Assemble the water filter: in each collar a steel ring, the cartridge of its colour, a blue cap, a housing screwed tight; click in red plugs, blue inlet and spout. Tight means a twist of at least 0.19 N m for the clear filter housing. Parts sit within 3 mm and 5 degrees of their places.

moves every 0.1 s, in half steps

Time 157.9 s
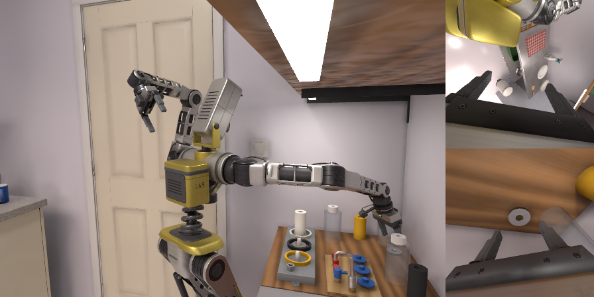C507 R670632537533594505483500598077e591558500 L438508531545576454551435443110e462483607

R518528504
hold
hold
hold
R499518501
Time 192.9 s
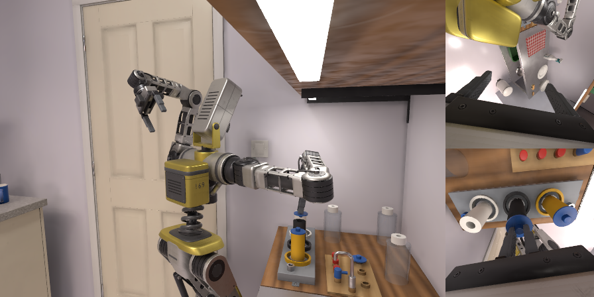C507 R574602538483599503485500401016e569556467 L438508531545576454551435443110e462484606

hold
hold
hold
hold
R501512499
R500526500
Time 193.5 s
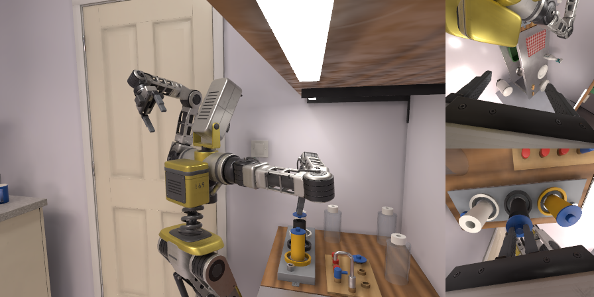C507 R574603539483599503485500401016e569556467 L438508531545576454551435443110e462484606

R500530500
R500526500
R500516500
hold
hold
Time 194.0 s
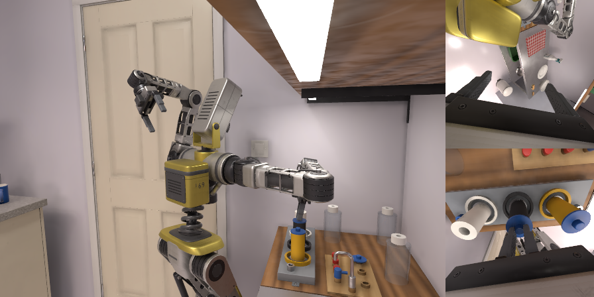C507 R574609539483599503485500401016e569556467 L438508531545576454551435443110e462484606

R500500500500500500514
hold
hold
hold
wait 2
R506480497
